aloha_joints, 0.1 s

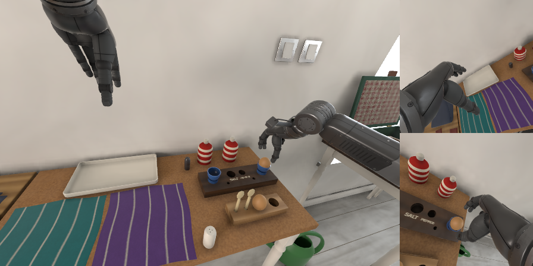R joints 109 77 -84 98 73 -71 35, 550 -452 129, 0 0 -100, 98 -20 0, 65, tips 15 7 125, 24 86 125, 6 86 125, -10 40 66, -22 40 59. L joints 137 15 -78 75 -95 101 -120, 536 24 384, 0 0 -100, -100 0 0, 96, tips 15 12 123, 21 -106 124, 4 -106 125, -13 -107 122, -28 -104 102. Torso joints 158. Base. Head -19 19. Camera 188 -33 479, 80 -31 -51, -32 -94 7
[2.393, 0.260, -1.365, 1.312, -1.652, 1.755, -2.100, 1.00, 0.015, 0.012, 0.123, 0.021, -0.106, 0.124, 0.004, -0.106, 0.125, -0.013, -0.107, 0.122, -0.028, -0.104, 0.102, 1.904, 1.338, -1.474, 1.719, 1.269, -1.244, 0.613, 0.67, 0.015, 0.007, 0.125, 0.024, 0.086, 0.125, 0.006, 0.086, 0.125, -0.010, 0.040, 0.066, -0.022, 0.040, 0.059, 0.158, 0.000, 0.000, 0.000, -0.336, 0.340]

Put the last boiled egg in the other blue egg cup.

[2.393, 0.260, -1.365, 1.313, -1.652, 1.755, -2.100, 1.00, 0.015, 0.012, 0.123, 0.021, -0.106, 0.124, 0.004, -0.106, 0.125, -0.013, -0.107, 0.122, -0.028, -0.104, 0.102, 1.949, 1.350, -1.431, 1.776, 1.299, -1.333, 0.618, 0.68, 0.015, 0.007, 0.125, 0.024, 0.086, 0.125, 0.006, 0.087, 0.125, -0.010, 0.040, 0.066, -0.021, 0.040, 0.059, 0.158, 0.000, 0.000, 0.000, -0.336, 0.340]
